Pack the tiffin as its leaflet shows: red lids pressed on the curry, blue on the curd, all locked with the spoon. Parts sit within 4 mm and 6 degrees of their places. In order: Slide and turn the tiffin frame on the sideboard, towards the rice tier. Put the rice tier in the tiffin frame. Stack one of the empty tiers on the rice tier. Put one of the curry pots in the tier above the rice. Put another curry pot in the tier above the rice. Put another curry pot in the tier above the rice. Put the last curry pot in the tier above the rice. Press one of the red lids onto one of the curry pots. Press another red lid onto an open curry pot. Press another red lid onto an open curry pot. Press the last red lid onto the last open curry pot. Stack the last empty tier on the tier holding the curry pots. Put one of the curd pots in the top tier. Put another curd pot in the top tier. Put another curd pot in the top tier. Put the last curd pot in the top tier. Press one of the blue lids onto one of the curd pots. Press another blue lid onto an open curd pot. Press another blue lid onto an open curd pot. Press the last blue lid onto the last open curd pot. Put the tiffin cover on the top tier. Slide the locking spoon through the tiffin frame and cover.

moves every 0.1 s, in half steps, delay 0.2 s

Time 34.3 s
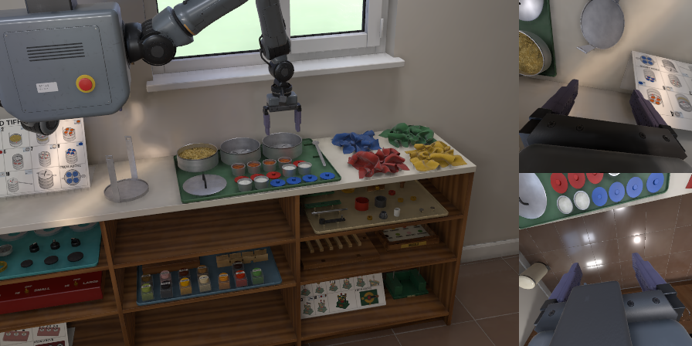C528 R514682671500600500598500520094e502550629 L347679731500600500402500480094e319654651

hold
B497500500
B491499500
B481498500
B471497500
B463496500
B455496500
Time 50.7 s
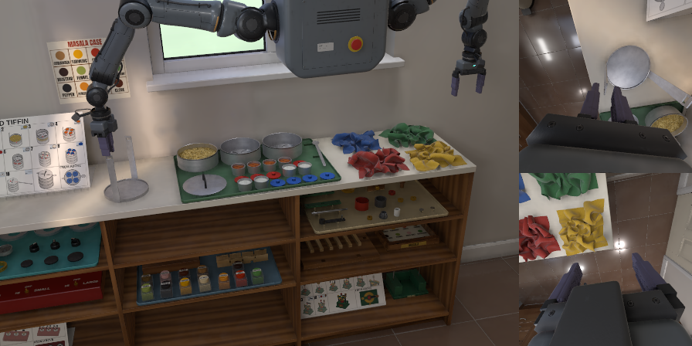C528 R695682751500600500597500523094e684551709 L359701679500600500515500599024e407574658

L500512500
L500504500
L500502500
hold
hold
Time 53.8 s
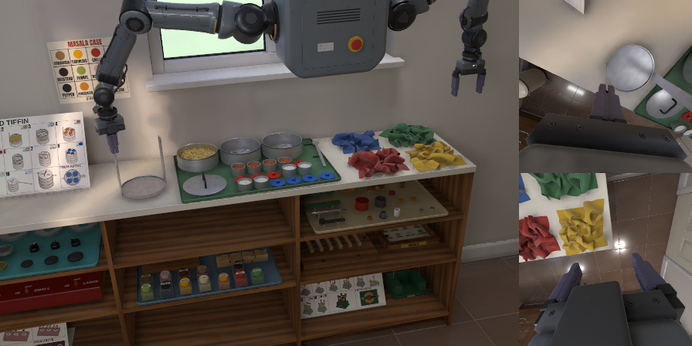C528 R695682751500600500597500523094e684551709 L360705692500600500586500551003e405579665

hold
hold
hold
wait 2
L500490500
L502476499
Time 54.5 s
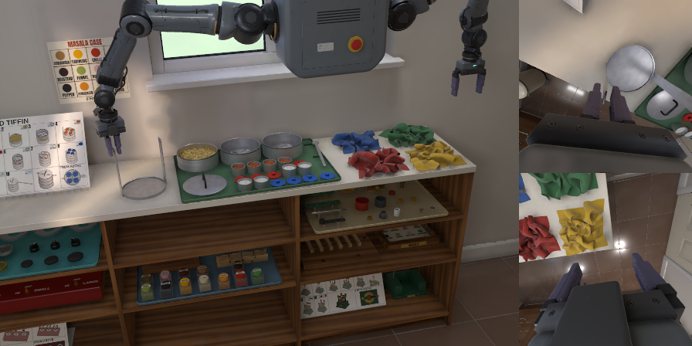C528 R695682751500600500597500523094e684551709 L360707692500600500586500551020e405581664

L509462492500498500500
L523458484500492500500
L546470468500482500500
L567488455500472500500
L581502454500468500500
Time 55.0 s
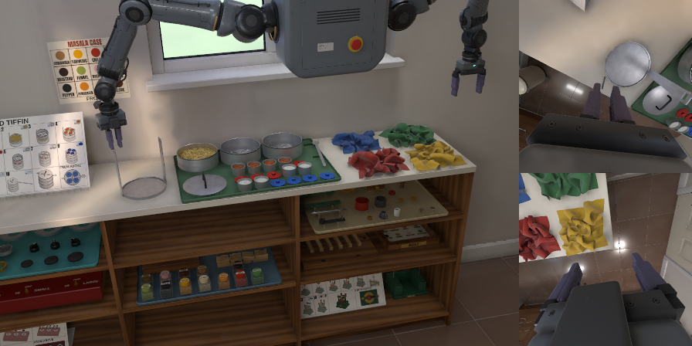C528 R694682751500600500597500523094e684551709 L364699690500600500584500555020e407572664

L586506463500466500504
L583514494502466499500
L576524526502468499500
L570532554499468498500
L564534569499466498500
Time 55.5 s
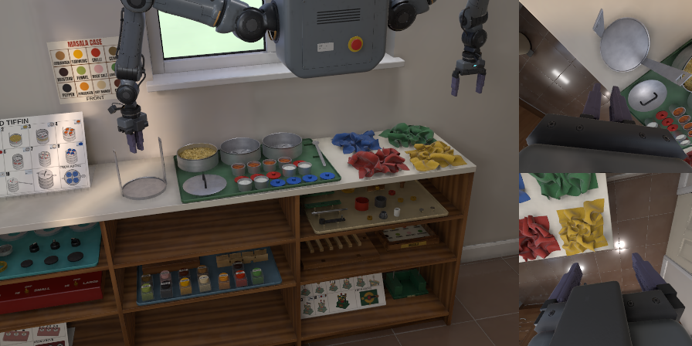C528 R695682751500600500597500523094e684551709 L386701682500600501562500578020e410562659

L562534576500464500500
L563536577500464500500
L563536577500464500500
L564534574500464500500
L562534573500464500500
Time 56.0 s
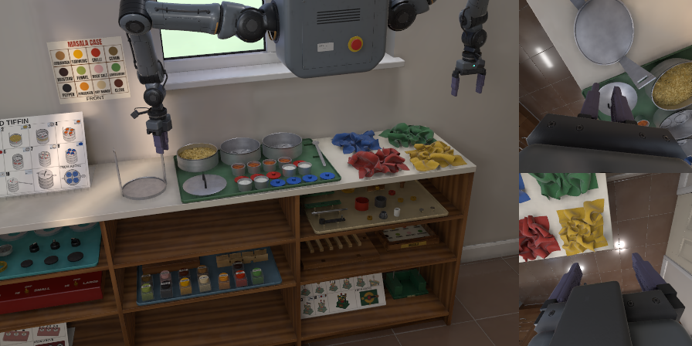C528 R695682751500600500597500523094e684551709 L404710702500600500533500594024e406578657

L562536576500464500500
L563536577500464500500
L562536576500464500500
L555538566500466500500
L546538553500472500500
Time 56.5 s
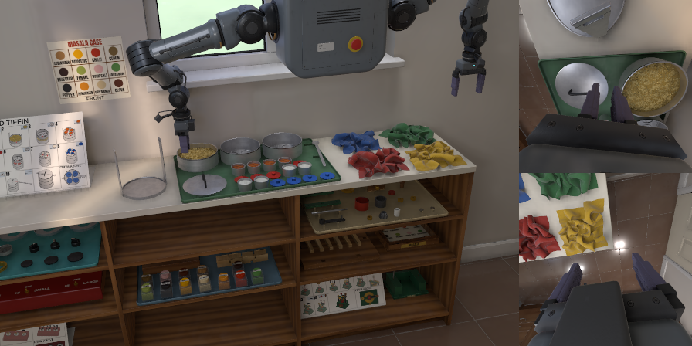C528 R695682751500600500597500523094e684551709 L422720723500600501498499600024e408611658

L529532533498480501500
L514524517498488501500
L505512506
hold
hold
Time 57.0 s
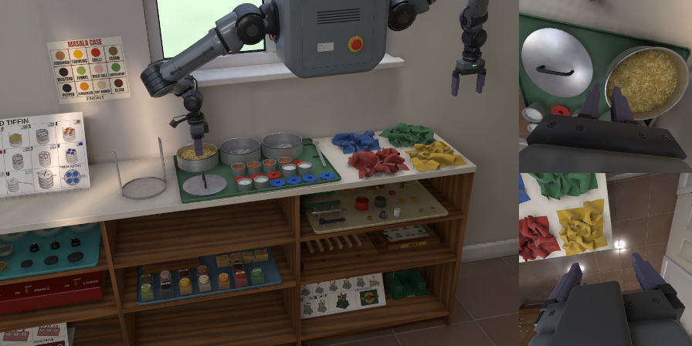C528 R695682751500600500597500523094e684551709 L431728733500600500478500598024e415631667

L499508498
L497520500
L498534501
L498542501
L500536500502500499500
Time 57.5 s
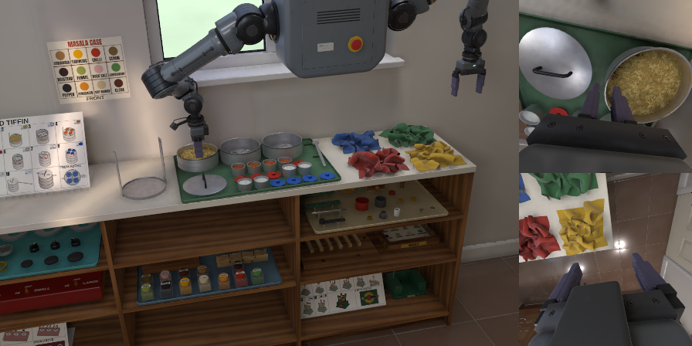C528 R695682751500600500597500523094e684551709 L431731733500600500478500598024e416633667

L499524498502500499476
L500512500
L501506502
hold
hold
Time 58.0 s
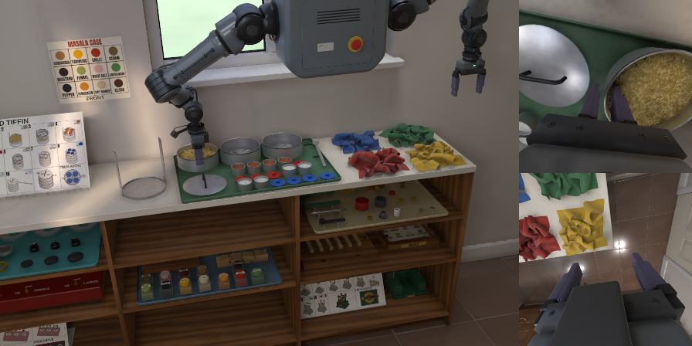C528 R695682751500600500597500523094e684551709 L430739733500600500478500598017e418636668

hold
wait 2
L499486498501500502500
L499472496503500500500
L500454487506498501500
L503440466507496502500
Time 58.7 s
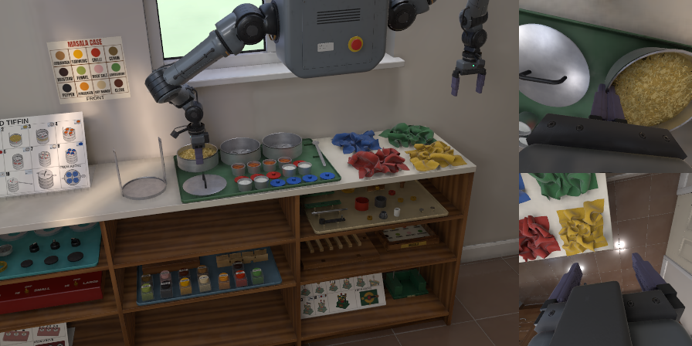C528 R695682751500600500597500523094e684551709 L431738733500600499478501598004e418636668

L506444435507494502500
L509458413506490501500
L510468401503488500500
L509474397503490500500
L509482397503490500500
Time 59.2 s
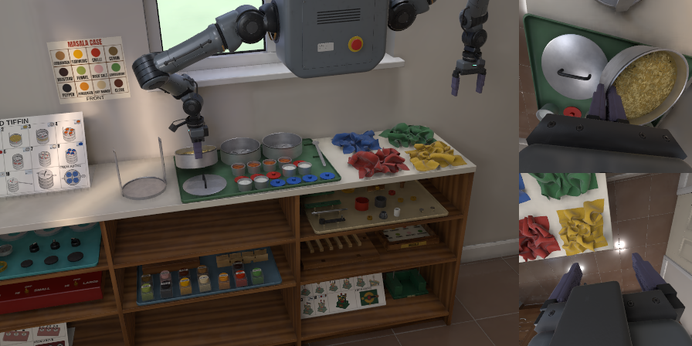C528 R695682751500600500597500523094e684551709 L432726719499600502472498596008e410619657

L505490395503488500500
L499496395503488500500
L491500394503488500500
L468506402501488502500
L446514412501488502500
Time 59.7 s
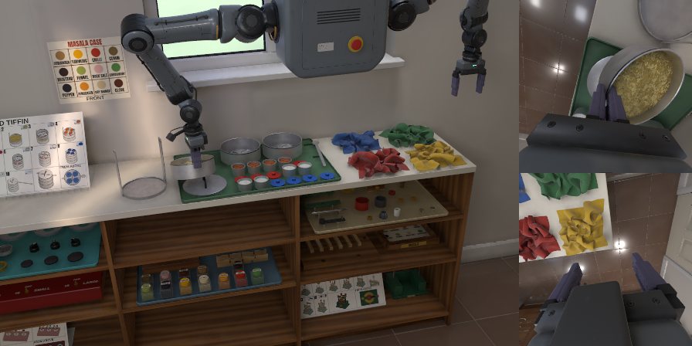C528 R695682751500600500597500523094e684551709 L434723690500600502462498593009e405590657

L424522430501488502500
L413526450503490503500
L403526476503490503500
L401524496503490503500
L409518525
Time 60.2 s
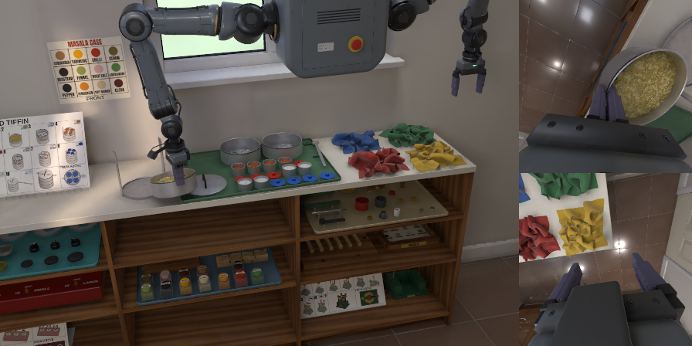C528 R695682751500600500597500523094e684551709 L418728668500600502453498588008e405584659

L428512541
L452506539500500503500
L473502527
L487500513
hold
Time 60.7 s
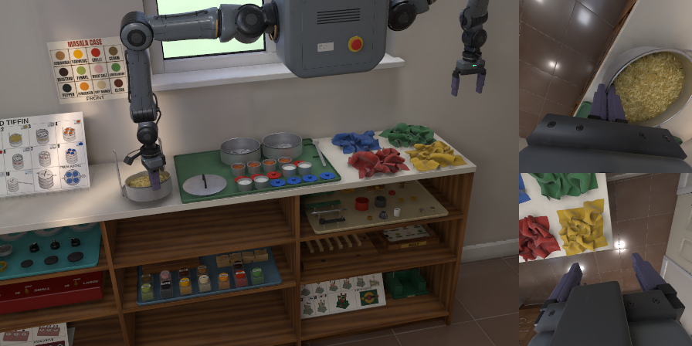C528 R695682751500600500597500523094e684551709 L397734673499600502449498586006e406590656

L500498503504500502500
hold
hold
L498496501
hold
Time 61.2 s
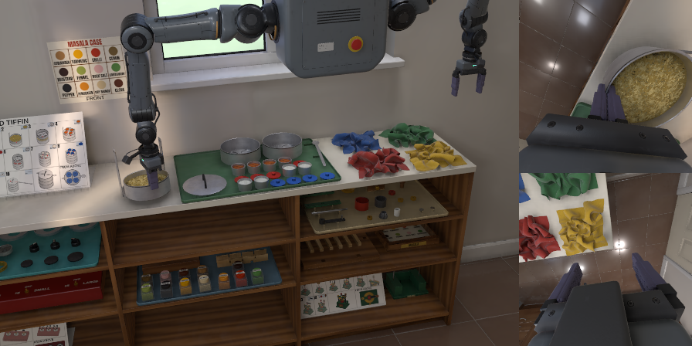C528 R695682751500600500597500523094e684551709 L396734675499600502449498586006e406591656

hold
L497496503
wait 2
L495496504507500502500
L494498508511500504500
L490500516512500508500
L485500525512500508500
L480500535509500505500
L475502539
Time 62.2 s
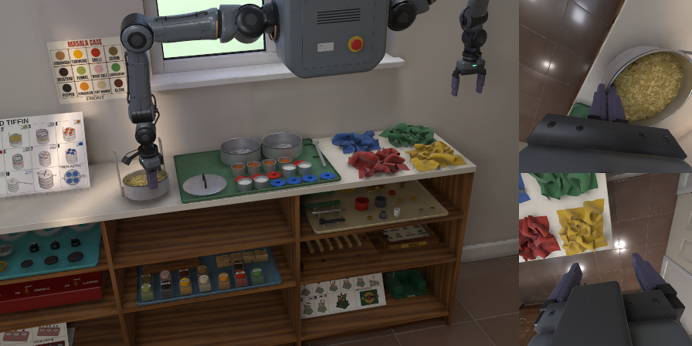C528 R695682751500600500597500523094e684551709 L395734677496600507449492586006e406591656

L478502533
L485504525
L490506513
L497512505500500500513
L498510501
